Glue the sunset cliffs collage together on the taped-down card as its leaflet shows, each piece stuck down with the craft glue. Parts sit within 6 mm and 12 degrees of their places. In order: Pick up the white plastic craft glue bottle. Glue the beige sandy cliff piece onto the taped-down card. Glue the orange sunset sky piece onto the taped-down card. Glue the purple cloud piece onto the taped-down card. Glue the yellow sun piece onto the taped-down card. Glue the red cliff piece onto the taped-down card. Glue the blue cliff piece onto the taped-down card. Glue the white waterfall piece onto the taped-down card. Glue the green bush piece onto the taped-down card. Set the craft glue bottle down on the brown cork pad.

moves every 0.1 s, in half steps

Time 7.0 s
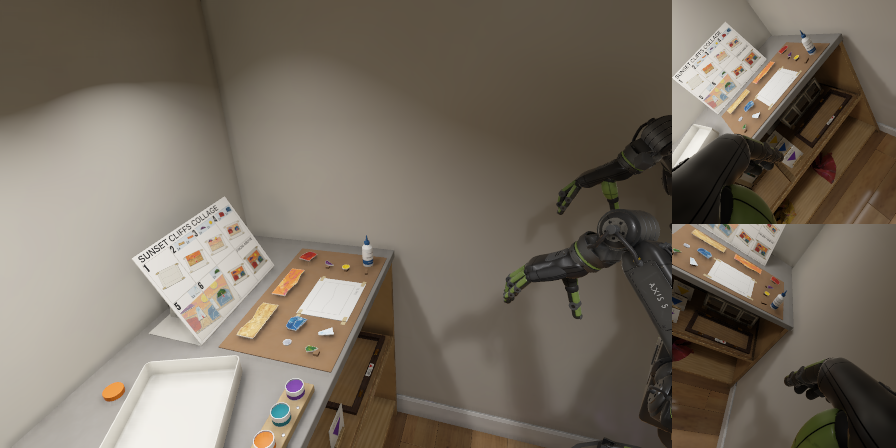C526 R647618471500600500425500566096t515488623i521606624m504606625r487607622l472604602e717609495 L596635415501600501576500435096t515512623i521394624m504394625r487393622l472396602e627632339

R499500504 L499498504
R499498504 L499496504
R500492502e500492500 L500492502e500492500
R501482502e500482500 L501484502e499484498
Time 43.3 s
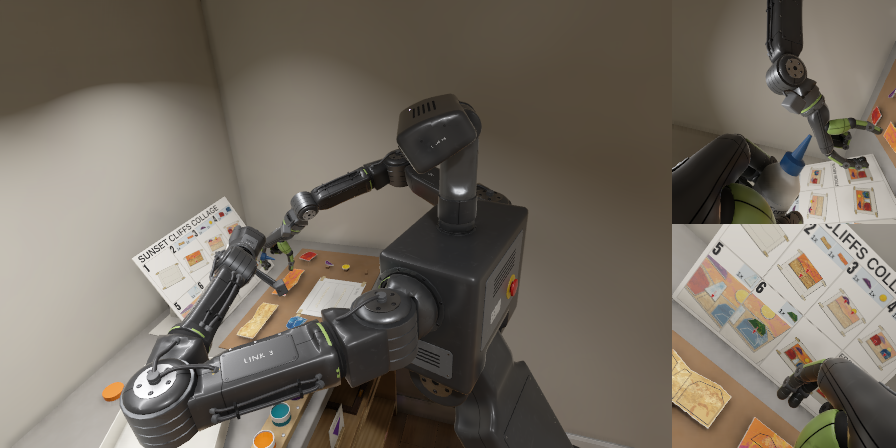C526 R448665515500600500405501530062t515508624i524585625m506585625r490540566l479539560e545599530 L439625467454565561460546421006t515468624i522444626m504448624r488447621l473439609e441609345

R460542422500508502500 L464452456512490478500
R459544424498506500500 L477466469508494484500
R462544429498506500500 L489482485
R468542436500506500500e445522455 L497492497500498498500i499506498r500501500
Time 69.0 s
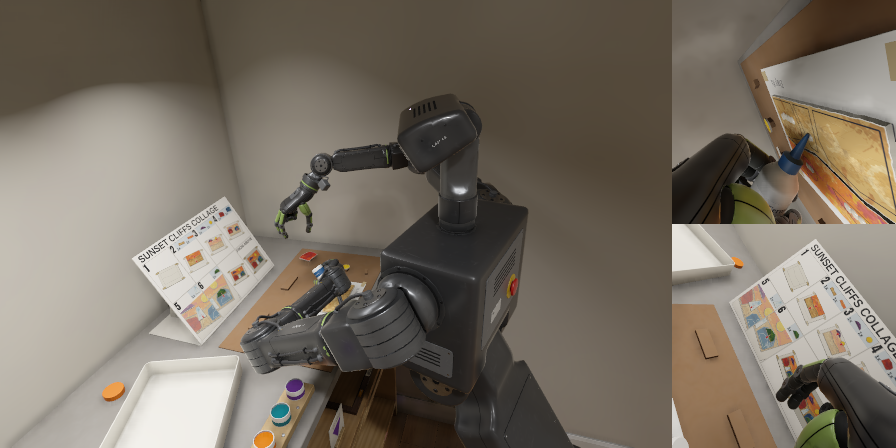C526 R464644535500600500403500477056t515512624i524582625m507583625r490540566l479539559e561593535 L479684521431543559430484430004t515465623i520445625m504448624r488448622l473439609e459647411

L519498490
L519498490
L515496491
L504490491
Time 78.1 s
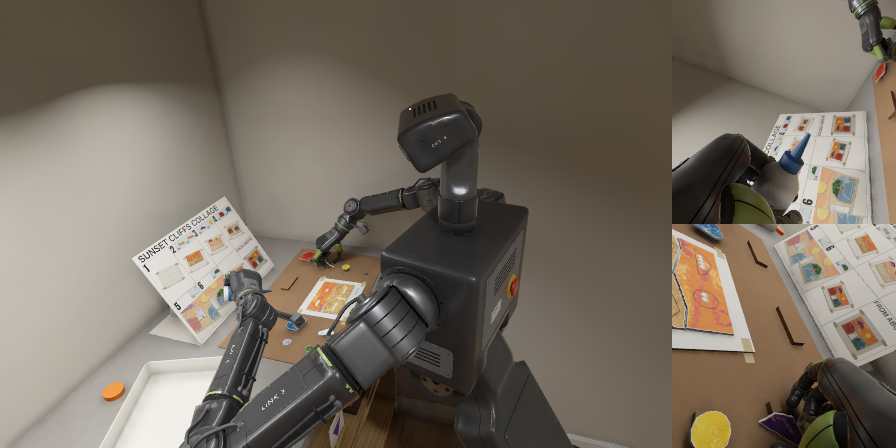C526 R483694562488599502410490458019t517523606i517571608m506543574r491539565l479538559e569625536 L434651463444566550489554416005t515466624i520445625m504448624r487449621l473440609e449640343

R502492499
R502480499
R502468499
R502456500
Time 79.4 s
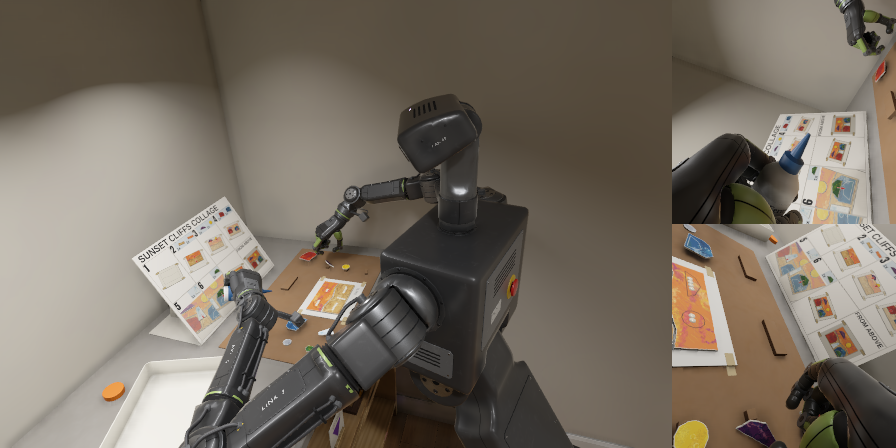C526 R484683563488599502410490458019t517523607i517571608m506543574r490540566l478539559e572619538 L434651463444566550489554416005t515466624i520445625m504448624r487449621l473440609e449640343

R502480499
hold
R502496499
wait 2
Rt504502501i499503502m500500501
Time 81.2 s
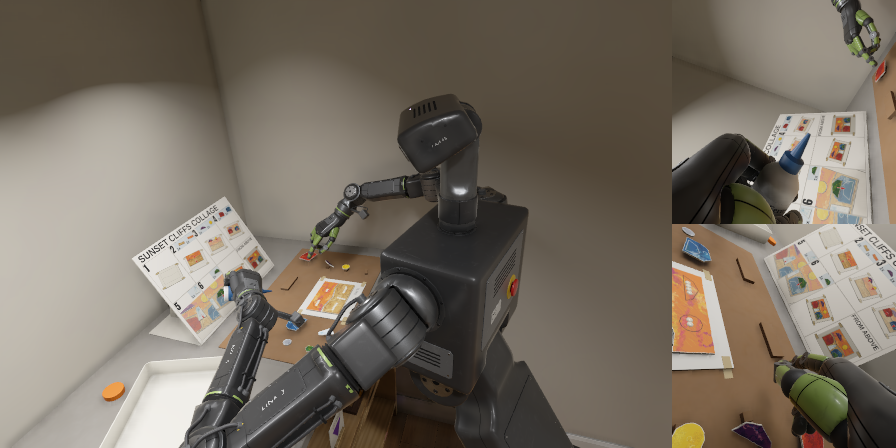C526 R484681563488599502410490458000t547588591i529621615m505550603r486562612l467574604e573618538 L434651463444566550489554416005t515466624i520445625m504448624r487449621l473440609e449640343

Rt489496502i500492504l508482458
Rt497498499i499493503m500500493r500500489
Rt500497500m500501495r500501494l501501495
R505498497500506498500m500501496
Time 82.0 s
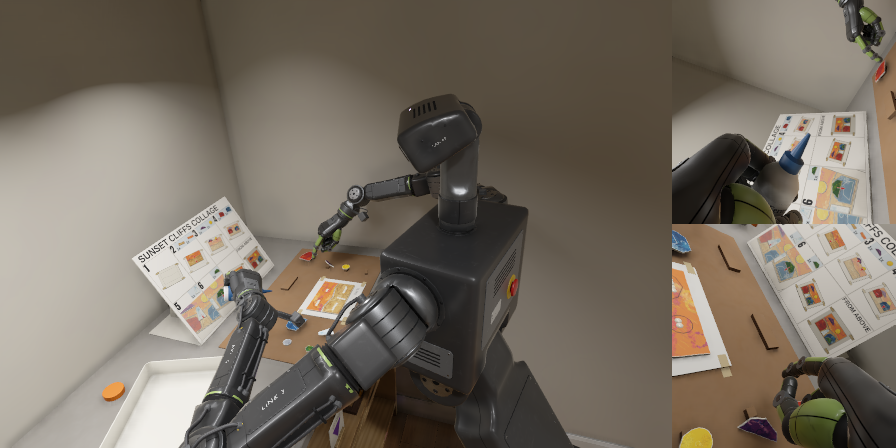C526 R486681563491600503404492475000t533578594i529610621m505540564r490538559l478538555e578616539 L434651463444566550489554416005t515466624i520445625m504448624r487449621l473440609e449640343

R519502499497534495500
R519502499497534495500e518476502
R519500499497534495500e514470501 Le496492501
R519500499497534495500e512470501
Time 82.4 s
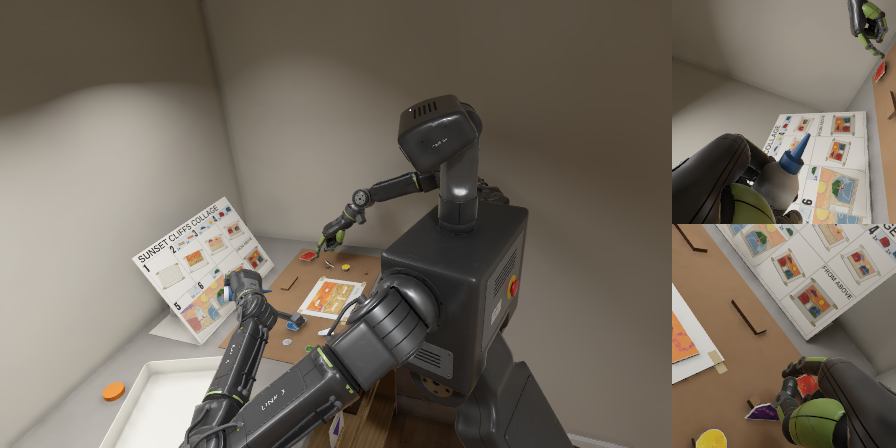C526 R491683563496600502400496501000t532578594i529610621m505540564r490538559l478538555e583610539 L434651463444566550489554416005t515466624i520445625m504448624r487449621l473440609e449639343

R517500498497534495500e508474500
R517502498497532495500e504478499
R515502498497528497500e498476500
R511500497499520498500e498482500
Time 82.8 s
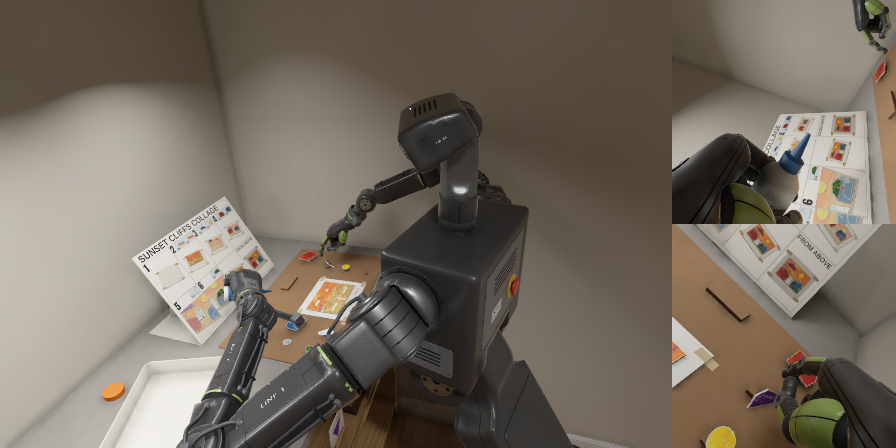C526 R494684563499600500403499524000t532578594i529610621m505540564r490538559l478538555e584605539 L434651463444566550489554416005t515466624i520445625m504448624r487449621l473440609e449639342

hold
hold
hold
R499514498
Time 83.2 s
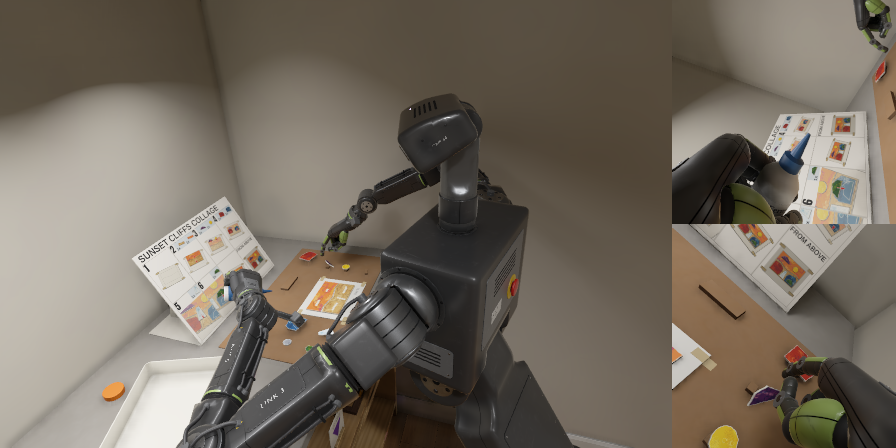C526 R495684563500600500404500528000t532578594i529610621m505540564r490538559l478538555e585604539 L434651463444566550489554416005t515466624i520445625m504448624r487449621l473440609e449639343

R497528497
R497530497
R499522498
R509514498
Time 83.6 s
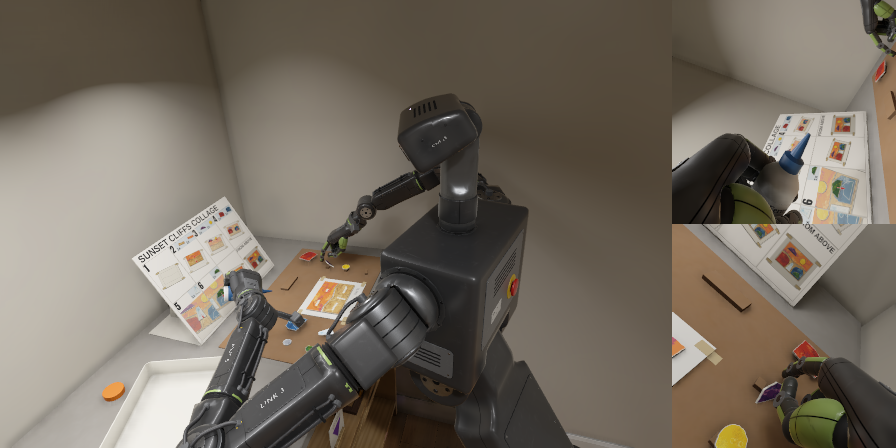C526 R494690563500600500404500528000t532578594i529610621m505540564r490538559l478538554e582607539 L434651463444566550489554416005t515466624i520445625m504448624r487449621l473440609e449639343

R515504500
R518498500
R518498500
R516498502
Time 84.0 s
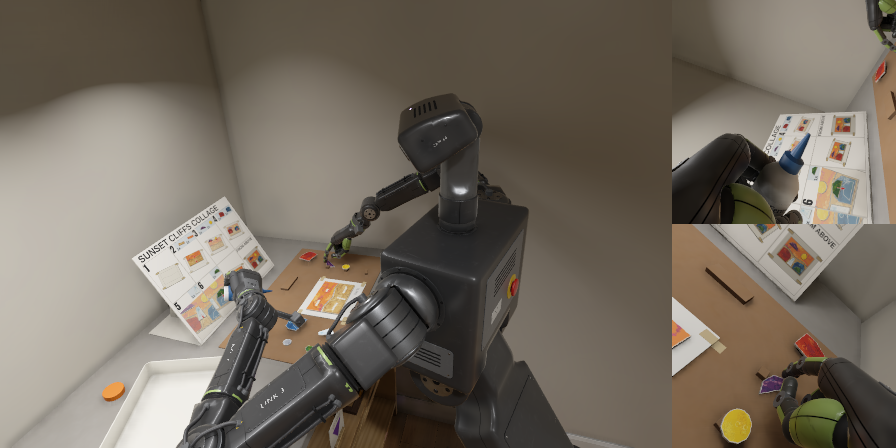C526 R497691563500600500404500528000t532578594i529610621m505540564r490538559l478538554e585607539 L434651463444566550489554416005t515466624i520445625m504448624r487449621l473440609e449639342

R516498502
R516496500
R515494500
R504486499
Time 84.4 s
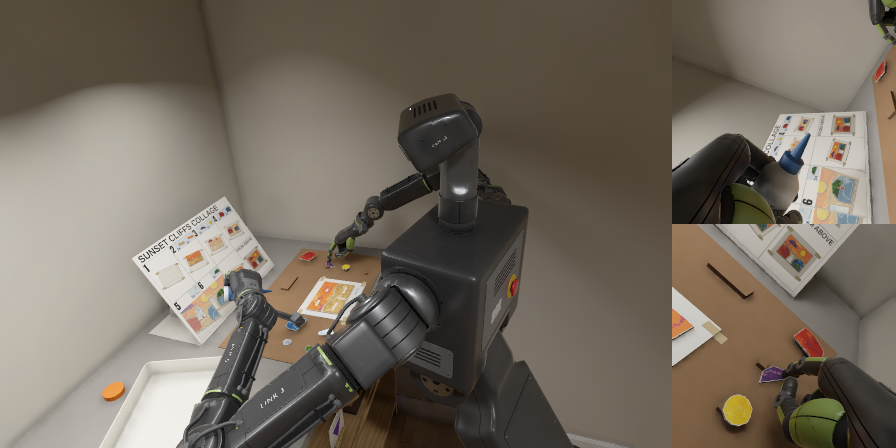C526 R500690564500600500404500528000t532578594i529610621m505540564r490538559l478538554e588607539 L434651463444566550489554416005t515466624i520445625m504448624r487449621l473440609e449639342

R490474498
R478466499
R471464499
R473468501
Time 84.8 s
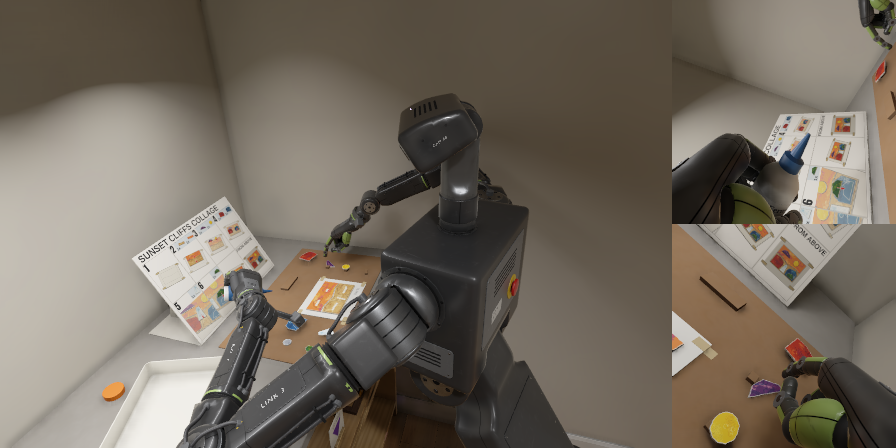C526 R497685564500600500404500528000t532578594i529610621m505540564r490538559l478538554e586605539 L434651463444566550489554416005t515466624i520445625m504448624r487449621l473440609e449639343

R477474500
R488484499
R496492499
hold
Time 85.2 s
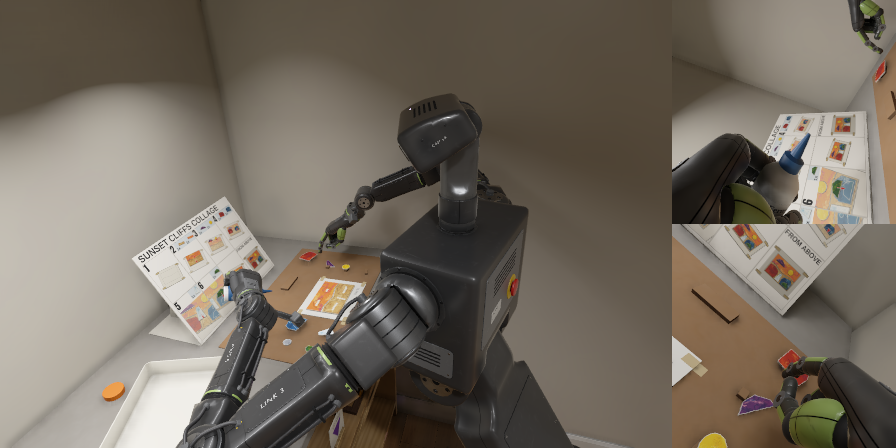C526 R493681564500600500404500528000t532578594i529610621m505540564r490538559l478538554e584604539 L434651463444566550489554416005t515466624i520445625m504448624r487449621l473440609e449639343

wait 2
Rt500493508i498500501
Rt497472524i493499502m501501503r500500501
Rt491445531i491497502m501501505r500500502l500500501
Rt487423520i492496502m501503508r500501505l501501503
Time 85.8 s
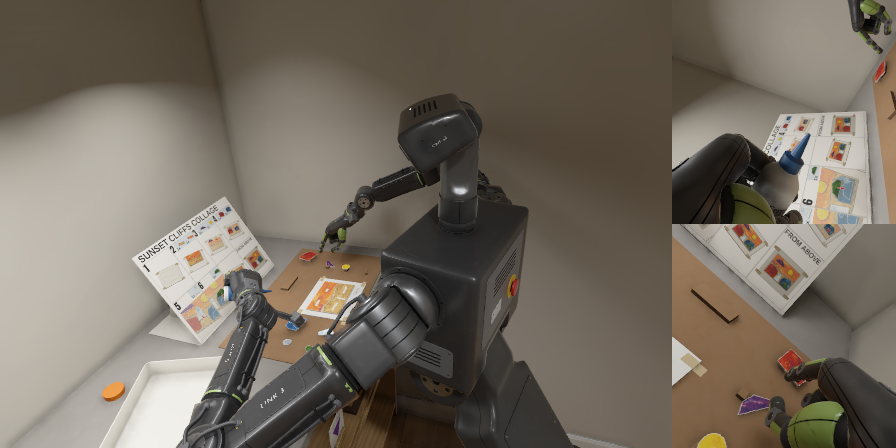C526 R493681565500600500404500528008t530552618i522609623m506540567r490538560l478538555e584604539 L434651463444566550489554416005t515466624i520445625m504448624r487449621l473440609e449639342

Rt487442507i493497501m500502506l501500503
Rt490464496m500502505
Rt495485496l500500501
Rm500501501r500501501l500501501
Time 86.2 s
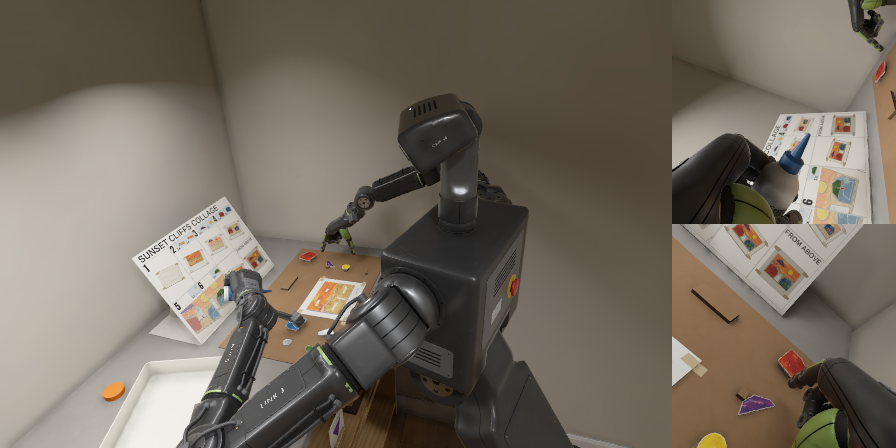C526 R493681565500600500404500528068t516491624i515606624m506543574r490539564l479538558e584604539 L434651463444566550489554416005t515466624i520445625m504448624r487449621l473440609e449639342

Rt499507501i499494502r500502502l500501502
R497498497500492500500t500515500i500484501
R492498498500484500500t500515497i500485500
R492500498500482500500t500511492i500489495
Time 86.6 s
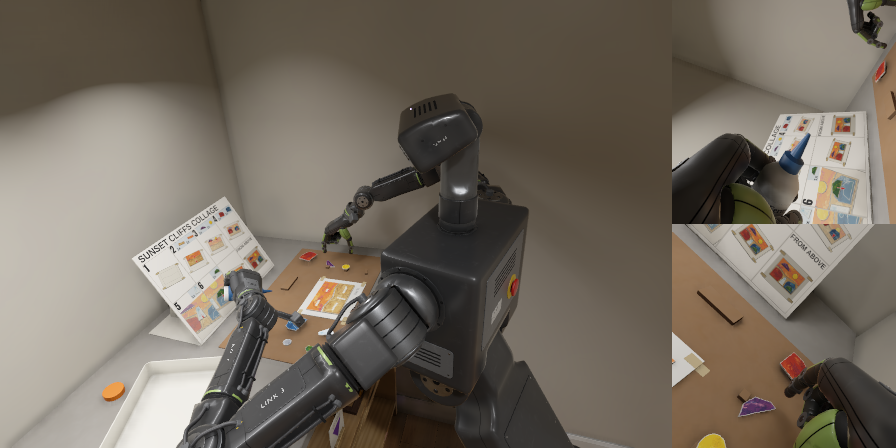C526 R492681564500600500403500522049t515503623i515591625m506543574r490540566l478539560e583606539 L434651463444566550489554416005t515466624i520445625m504448624r487449621l473440609e449639343

R492502498500480500500t501512484i501488483
R490502498500480500500t501511486i501489484
R490500498500480500500t501512491i501490489
R490500498500478500500t499505498i499502500
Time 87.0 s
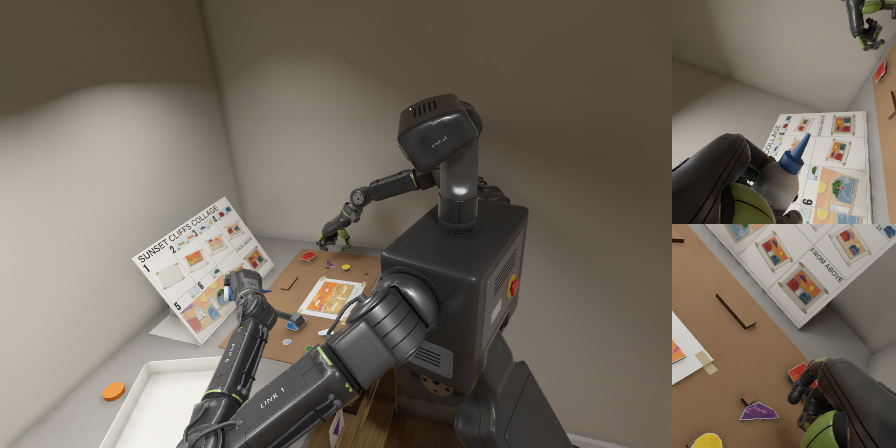C526 R490682564500600500400500507027t517518608i516577608m506543574r490540566l478539560e580609539 L434651463444566550489554416005t515466624i520445625m504448624r487449621l473440609e449639343

R490500498500478500500t500504498i501496498m500500499r500500499l501501499
R490502498500480500500t500502499i500498499m500500501r500500501l501500500e476508498
R490502498500480500500t500502499m500500501r500500501e474510498
R490500500500478500500t500502500i500496500
